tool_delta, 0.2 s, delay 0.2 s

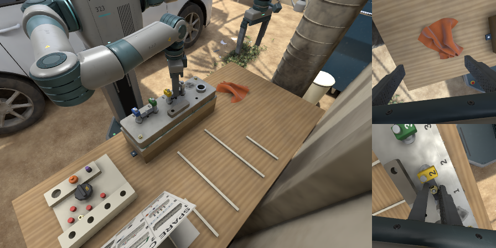R -37 505 567, 0 100 0, -17 0 99, 21. L 315 442 829, 0 100 0, -83 0 -55, 128. Base. Camera 1482, 1 79 61, 100 -1 0

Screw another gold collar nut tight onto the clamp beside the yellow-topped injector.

R499500501500500486479 L500500500 B500500500
